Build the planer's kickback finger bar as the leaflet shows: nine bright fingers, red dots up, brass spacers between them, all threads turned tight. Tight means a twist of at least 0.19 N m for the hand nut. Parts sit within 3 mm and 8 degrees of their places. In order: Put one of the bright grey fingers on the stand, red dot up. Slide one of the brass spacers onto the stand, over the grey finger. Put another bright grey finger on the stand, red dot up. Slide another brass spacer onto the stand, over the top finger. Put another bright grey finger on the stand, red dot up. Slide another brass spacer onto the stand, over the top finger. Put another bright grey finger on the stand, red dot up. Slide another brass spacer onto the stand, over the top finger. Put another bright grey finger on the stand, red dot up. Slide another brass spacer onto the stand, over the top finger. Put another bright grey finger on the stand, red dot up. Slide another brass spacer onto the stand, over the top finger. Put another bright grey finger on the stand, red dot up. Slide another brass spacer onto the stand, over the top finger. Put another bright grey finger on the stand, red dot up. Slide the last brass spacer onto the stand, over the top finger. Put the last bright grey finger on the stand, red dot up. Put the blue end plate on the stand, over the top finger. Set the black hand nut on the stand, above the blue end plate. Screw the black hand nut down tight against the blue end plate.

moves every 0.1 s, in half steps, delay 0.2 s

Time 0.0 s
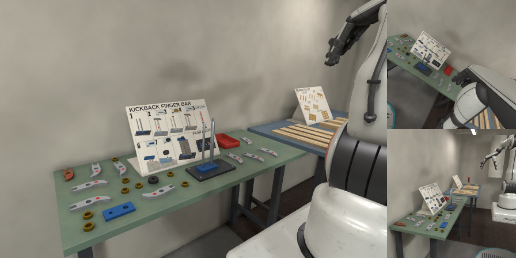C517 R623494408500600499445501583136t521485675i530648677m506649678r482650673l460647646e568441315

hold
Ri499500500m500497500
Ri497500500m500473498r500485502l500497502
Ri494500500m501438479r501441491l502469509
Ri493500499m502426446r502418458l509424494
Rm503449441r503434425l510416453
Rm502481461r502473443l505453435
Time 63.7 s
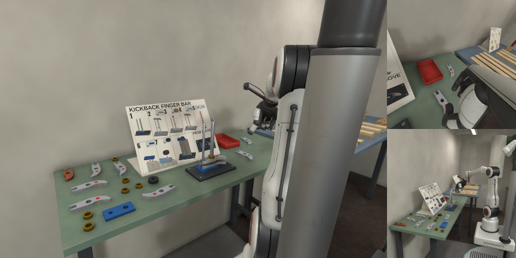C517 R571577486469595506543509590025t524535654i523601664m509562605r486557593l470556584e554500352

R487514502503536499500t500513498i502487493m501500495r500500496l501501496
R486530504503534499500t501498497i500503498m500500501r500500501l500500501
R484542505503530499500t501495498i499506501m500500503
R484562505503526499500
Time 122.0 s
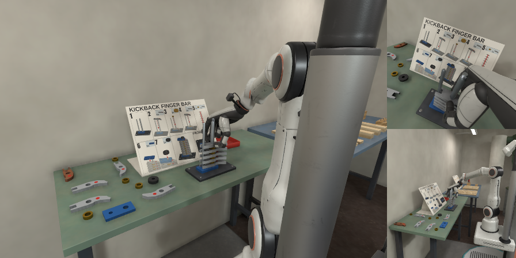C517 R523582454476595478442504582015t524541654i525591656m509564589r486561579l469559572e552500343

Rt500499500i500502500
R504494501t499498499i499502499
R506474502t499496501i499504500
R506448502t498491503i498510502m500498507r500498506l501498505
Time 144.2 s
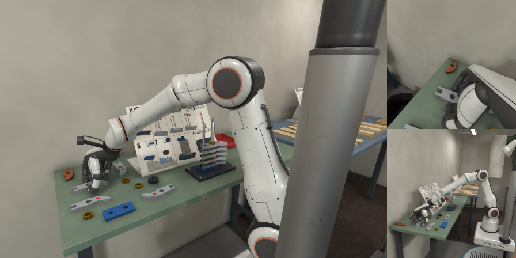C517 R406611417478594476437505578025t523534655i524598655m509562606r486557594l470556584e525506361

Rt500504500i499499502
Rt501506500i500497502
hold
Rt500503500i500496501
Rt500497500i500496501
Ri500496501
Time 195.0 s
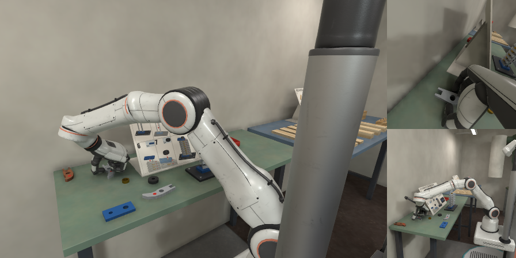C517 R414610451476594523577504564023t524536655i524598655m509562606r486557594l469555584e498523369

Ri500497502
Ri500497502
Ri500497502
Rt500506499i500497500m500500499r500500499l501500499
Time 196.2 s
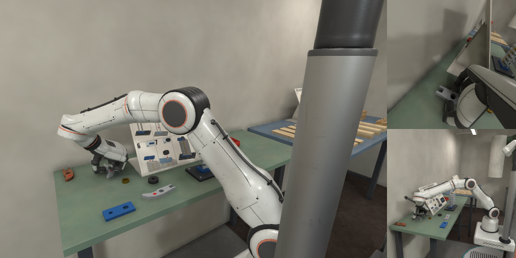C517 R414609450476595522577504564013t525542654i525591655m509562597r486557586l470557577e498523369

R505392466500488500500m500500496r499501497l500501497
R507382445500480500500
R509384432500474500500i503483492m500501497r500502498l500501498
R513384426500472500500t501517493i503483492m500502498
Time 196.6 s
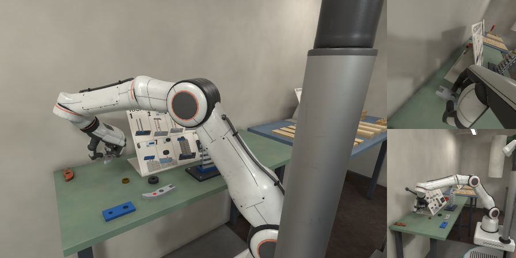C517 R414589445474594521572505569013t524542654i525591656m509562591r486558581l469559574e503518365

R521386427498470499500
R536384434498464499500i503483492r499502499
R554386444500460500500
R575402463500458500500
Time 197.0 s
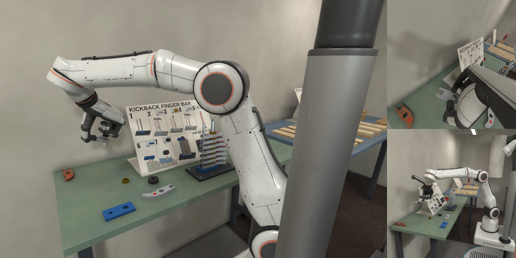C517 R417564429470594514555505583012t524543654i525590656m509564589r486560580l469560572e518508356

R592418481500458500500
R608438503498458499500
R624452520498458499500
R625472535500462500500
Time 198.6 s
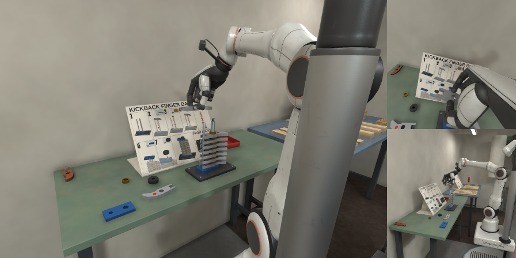C517 R505542449472594482459505591012t524543654i525590656m509564589r485561579l469560572e554501330

R570502531499482497500
R543502518499488497500
R517502507
hold
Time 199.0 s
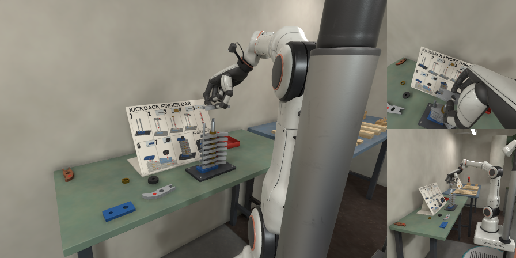C517 R524542457475594479445504583012t524543654i525590656m509564589r485561579l469560572e552500343

hold
hold
hold
hold
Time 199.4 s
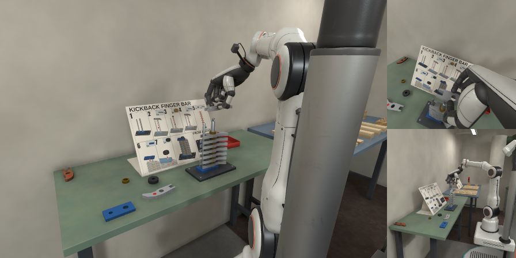C517 R525542457476594478444505583012t524543654i525589656m509564589r485561579l469560572e552500346

R499498497
R497498497
hold
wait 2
R493510489
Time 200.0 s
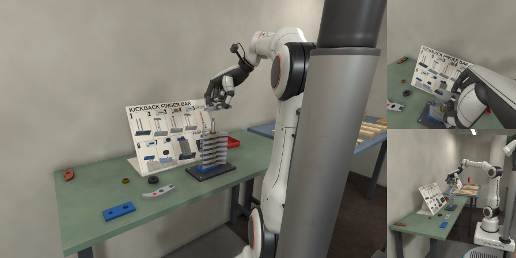C517 R524542457476594478444505583012t524543654i525589656m509564589r485561579l469560572e552500345

R486522479497500501500
R486528479
R493530489499500502500
R497530495
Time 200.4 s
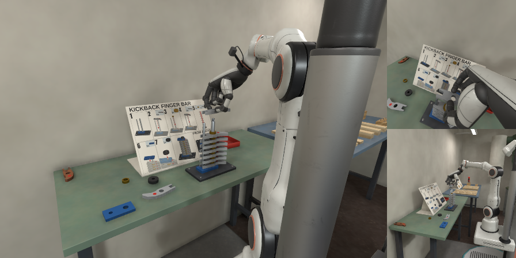C517 R522546454475594477444506583012t524543654i525589656m509564589r485561579l469560572e552500343

R499528497
R501524498
R500524500
R500522500
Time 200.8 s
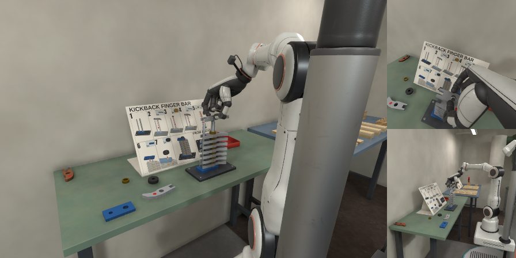C517 R521553453474594476444505583012t524543654i525589656m509564589r485561579l469560572e552500341

R500524500
R500530500
R500538500
R501532498
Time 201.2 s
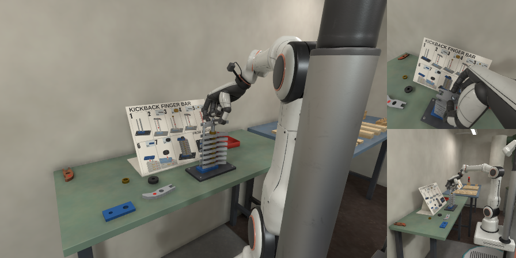C517 R521558454474594476444505583012t524543654i525589656m509564589r485561579l469560572e552500341

R501524498
R501510498
hold
R500504500
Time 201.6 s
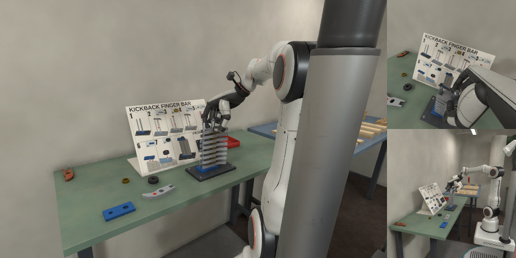C517 R521565453474594476444505583012t524543654i525589656m509564589r485561579l469560572e552500341

hold
Rt502513496i503487494
Rt501504499i501495498
R502502501t500499500i500501500
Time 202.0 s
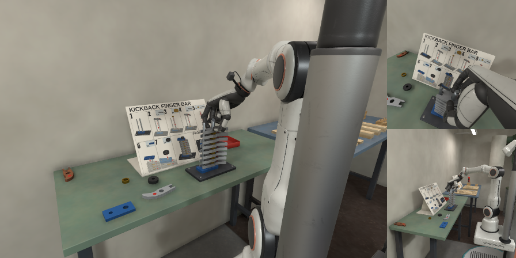C517 R521565454474594477444505583012t524543654i525589656m509564589r485561579l469560572e552500341

R502502501
Rt499498500i499502500
R502500501t499497500i499503500
R504494501t499493501i499506500m500499502r500499502l500499502
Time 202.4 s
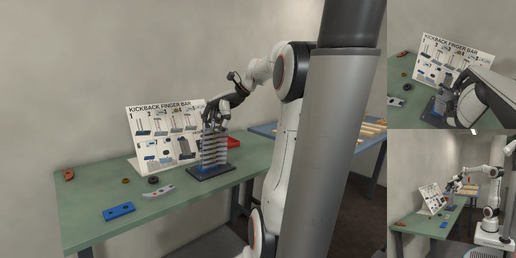C517 R521565454474594477444505583014t524541654i525590656m509564589r485561579l469560572e552500341

R506474502i499506500m500499508l501496504
R506450502t500497500m500497511r500497508l500498504
R502418501i500501501m500499510r500498505l501498507
R493398502500504500500t500501500m500500507r501496506
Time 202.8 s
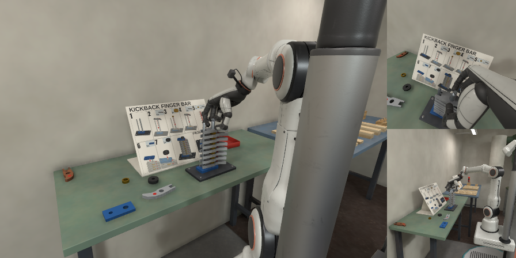C517 R522561454474594477444505583023t523535655i524597656m509563595r485560582l469557575e552500342

R467408513500516500500t500501500m500501504r501498505l501500502
R440436523498530499500m500500503l501500502
R425472525498538499500r500500503l500500502
R424496520500540500500r499501502l500500502
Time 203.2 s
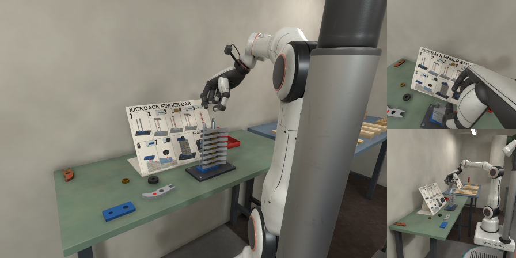C517 R518542457473594479451505587022t523536655i524597657m509562604r487556590l469556580e552500342

R429510511502540501500r499501502l500500502
R436516503504540501500
R440518498504538501500
R444520493502536501500l501499501
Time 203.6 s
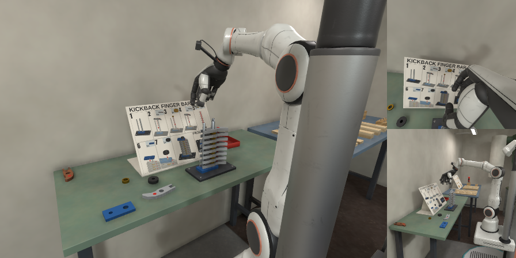C517 R502542461469594487479507598022t523536655i524597657m509562605r486557593l469556583e553500339

R445522489502536501500
R448524486503536499500
R449528484501536498500
R447528481500538500500
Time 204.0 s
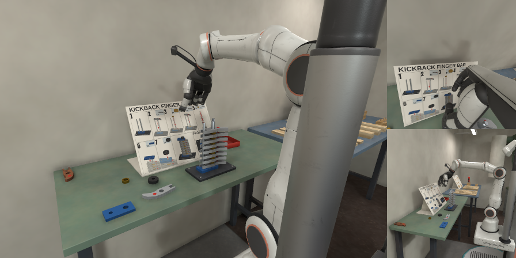C517 R490546460466594497507506600022t523536655i524597657m509562605r486557593l470555584e555500335

R447532477500540500500
R442538471498544499500
R432548464498552499500
R426552456498556499500
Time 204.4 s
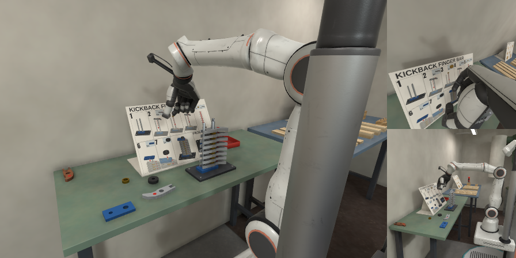C517 R478553456468594508537505593022t523536655i524597657m509562605r486557594l470555584e557500337

R420560449498562499500
R416564446496566499500
R414568446494566500500
R420566447496562501500
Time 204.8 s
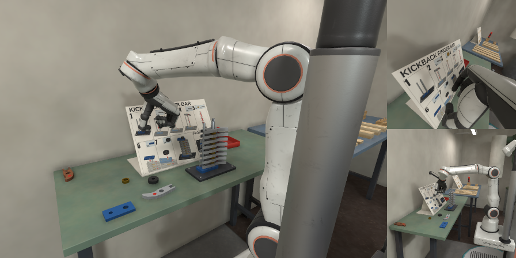C517 R462564447475594522573504568022t523536655i524597657m509562605r486557594l470555584e546500348

R425562451496560501500
R427560452494558500500
R428560456494556500500
R439572462496548501500
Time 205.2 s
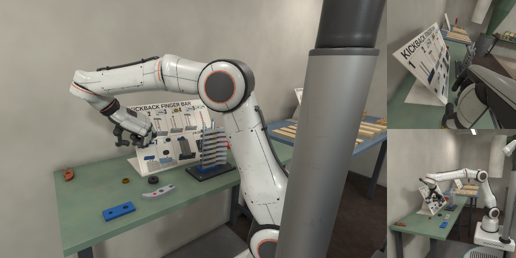C517 R445577436487594531596504526022t523536655i524597657m509562605r486557594l470555584e520507359

R453588470495538503500
R471584480495524503500
R488562492497510503500
R501534498497502503500
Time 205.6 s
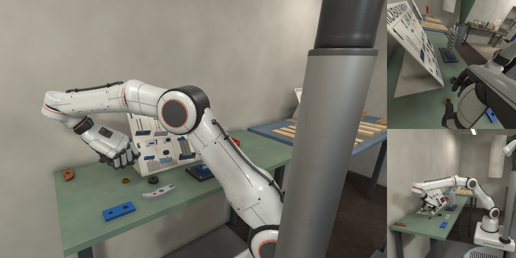C517 R433593428499595533600504492022t523536655i524597657m509562605r486557594l470555584e498522366

hold
hold
hold
hold
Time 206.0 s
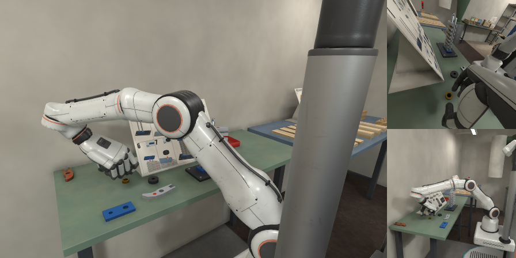C517 R433600428499595532599505490022t523536655i524597657m509562605r486557594l470555584e495525367

hold
R504498499
hold
hold
R522514505
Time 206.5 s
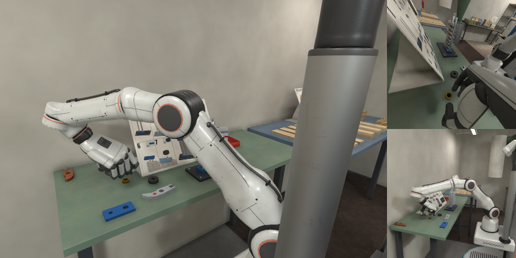C517 R433600428498595531599505490022t523536655i524597657m509562605r486557594l470555584e495525367

R537530510
R531540508
R518542504
R508536501
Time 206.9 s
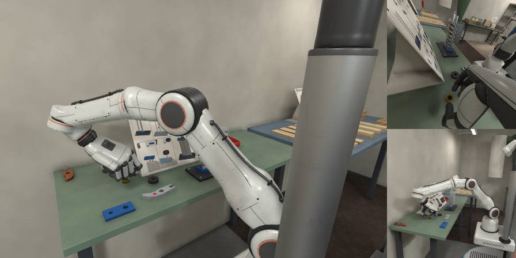C517 R437603429498595531599505490022t523536655i524597657m509562605r486557594l470555584e497523367

R504524499
R503512499
Ri499502502
hold
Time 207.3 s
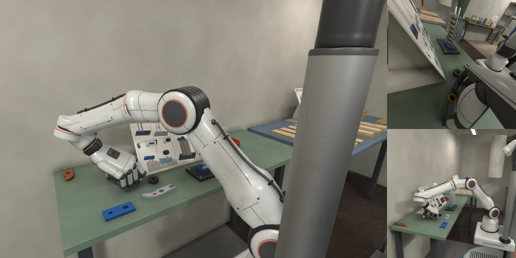C517 R439610429498595532599505490021t523536655i524596655m509562605r486557594l470555584e498522367

hold
R500506500i498503503
R500504500
Ri498504504
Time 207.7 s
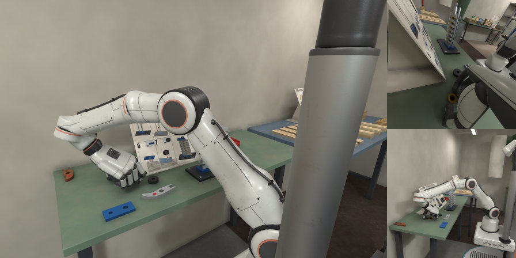C517 R439610429499595531599505490021t523536655i524596655m509562605r486557594l470555584e497523368

hold
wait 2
Rt501503500i500500502
Rt501506500i500496501
hold
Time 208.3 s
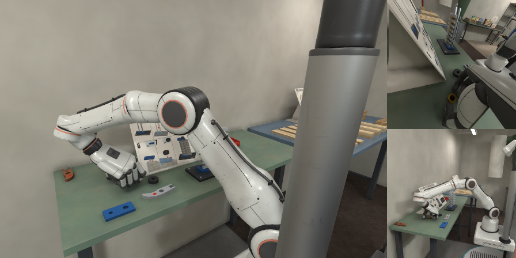C517 R439610429499595531599505490021t523536655i524596656m509562605r486557594l470555584e497523368

Ri500496501
Ri500497501
Rt500501500i500497501
Rt500502500i500497501
Rt500503500i500497501
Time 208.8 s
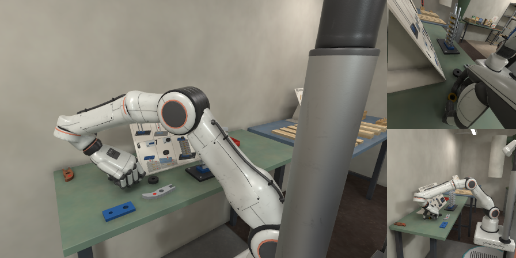C517 R439610429499595531599505490013t524542655i525591655m509562605r486557594l470555584e497523368

Rt500504500i500497501
Rt500502499i500499500
Rt501507497i501494498m500500496r500501497l500501497
Rt501512494i502488495m500499495r500500496l501501496
R502502501t501513494i502487495m500500495r500500496
R502490501t501514495i502486495m500500495r500500496l501501496
R502474501m500500496r500501496
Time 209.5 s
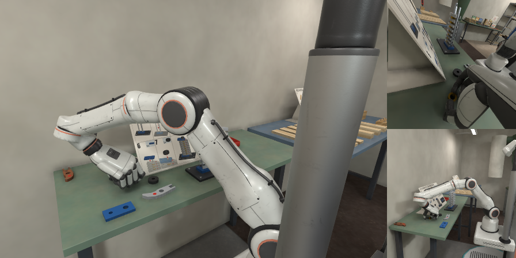C517 R439610429499595531599505490008t525545654i525588655m509561602r486557591l470556582e497523368

R504450501502498501500t501512495i502488495m500500496r500501496l500501497
R512432502502494501500t500507497i501492497m500500496r500501496l500501497
R534414506500478500500t500506497i501494497m500500496r500501496l500501497
R556402516500460500500t500507497i501492496m500500496r500501496l500501497
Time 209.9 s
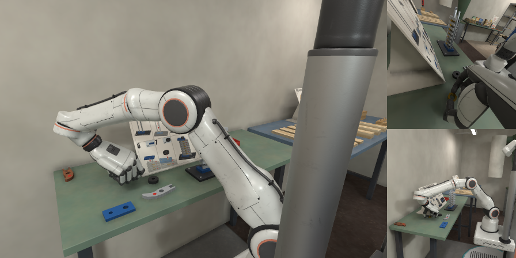C517 R439605430498595531599505491008t525545654i525588656m509561596r486557586l470557577e499521367

R569408520500450500500t501509496i502491495m500501497l500501497
R575418522500444500500t501511496i502489495m500502498r499502498
R577426522501444498500t501513495i502487494m500502498
R581422523503442499500t501514494r499502499
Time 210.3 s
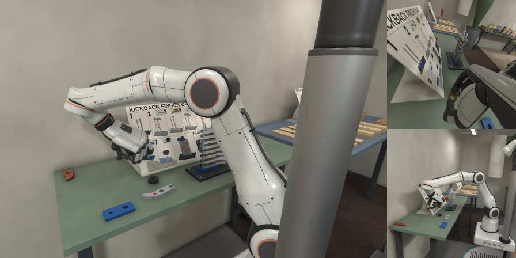C517 R448586433489595529598506518008t524545654i525588656m509562591r486558581l469559573e516509360

R581422523503442499500t502515494i503485493r500502499
R585420525503440499500
R586416525503436499500
R585418525503438499500
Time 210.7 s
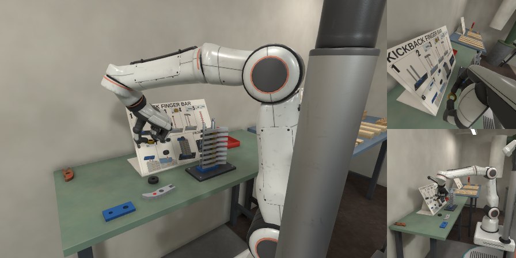C517 R464570437478595522581506558009t525545654i525588656m509564589r485561580l469559572e544500348

R580424525503442499500
R572434525502450501500
R568442524502456501500
R563454520503460499500
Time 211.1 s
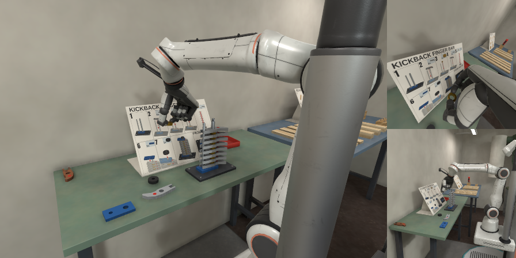C517 R481554442471595509546506588009t525545654i525588656m509564589r486561580l469559572e563501333

R561460519503464499500
R560466521502466501500
R562472522504468501500
R568480524502468501500
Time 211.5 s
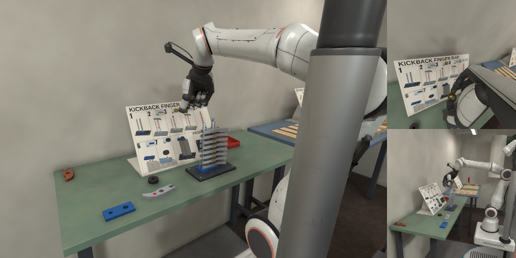C517 R495543446469595499516506599009t525545654i525588656m509564589r486561580l469559572e562503324

R574486524503468499500
R580498525503472499500
R586508527500474500500
R574518524500480500500
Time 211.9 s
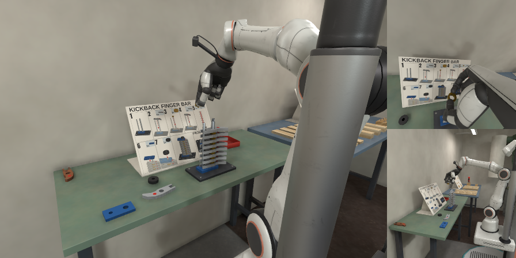C517 R509539451470595492491505599009t525545654i525588656m509564589r486561580l469559572e555502325

R557520518501488498500
R533514508
hold
R500500500500500500500t501514495
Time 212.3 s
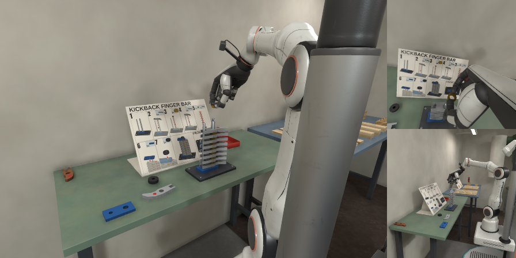C517 R525541455471595488476505597009t525545654i525588656m509564589r486561580l469559572e551501331

R498500499t501510497i502489495
Rt500506498i501493497r500500499l500500499
hold
hold
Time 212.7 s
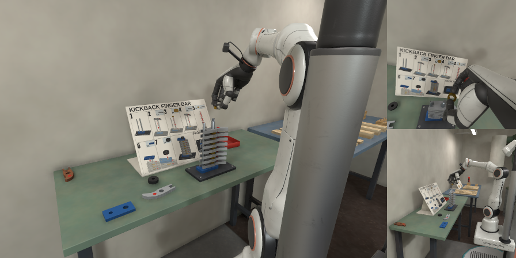C517 R526542456471595488475505597009t525545655i526587656m509564589r486561580l469559572e551501332

Rl501500501
hold
R498500499
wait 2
R489514494
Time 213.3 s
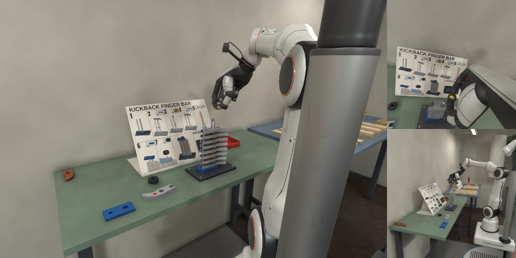C517 R526542456471595488475505597009t525545655i525588656m509564589r486561579l469559572e551501331

R480530491
R482538492
R491536495i501492496
R498534499i501493497
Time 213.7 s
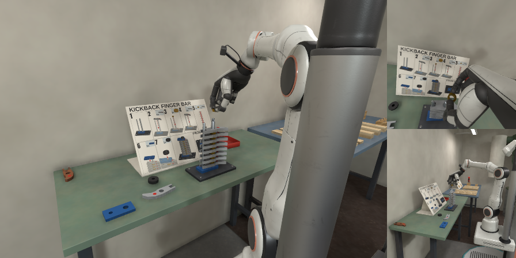C517 R524546455471595488475505597009t525545655i525588656m509564589r486561579l469559572e551501330

R500530500
R500528500
R502526501
R501526498
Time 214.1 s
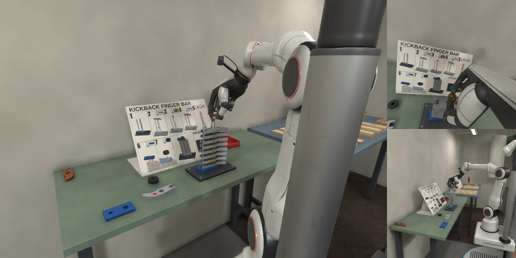C517 R523553454471595487475505597009t525545655i525587656m509564589r486561579l469559572e551501329

R503526499
R501526498
R502524501t501507498i502492496
R502514501t501509497i502490495
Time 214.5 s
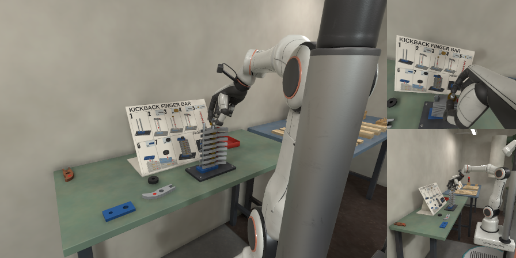C517 R523559454471595488475505597009t525545655i525588656m509564589r486561579l469559572e551501328

Rt501506498i501493496
R501498498
hold
Rt500505499i501495498
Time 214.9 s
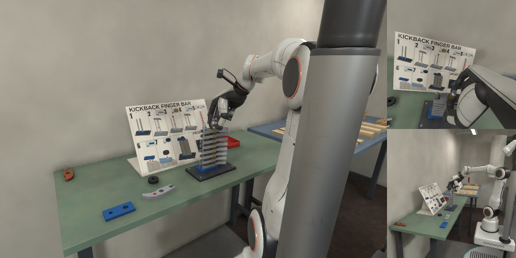C517 R523563455471595488475505597009t525545655i525587656m509564589r486561579l469559572e551501328

Rt500502499i500498499
R502498501t500499500i500501500
R504498501t500499500i500501500
Rt500498500i500502500
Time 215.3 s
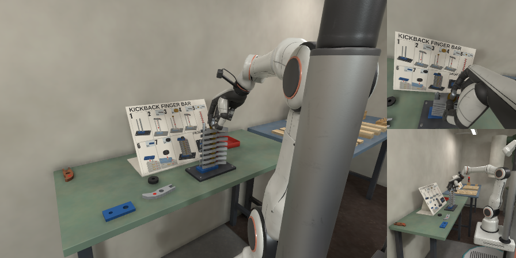C517 R523562454471595488475505597010t525544655i525588656m509564589r486561579l469559572e551501328

R503498499t500497500i500502500
R502492501t499494500i499505500m500499503r500499502l500499502
R504474501t498490500i498510500m500499508
R506450500t496487508i497514510m500497510r500497508l501497507
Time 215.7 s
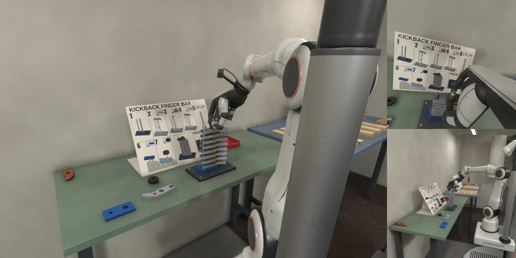C517 R523562455471595488475505597014t525542655i525590656m509564589r486561579l469559572e551501328

R499418496t496487516i497516520m500499510r500498506l501499504
R483398488499500496500t498485518i498515518m499500507r500496506l501498507
R446420464499498489500t501489512i500509509m499501505r500498505l501499506
R414454441499496483500t501495505l501499505
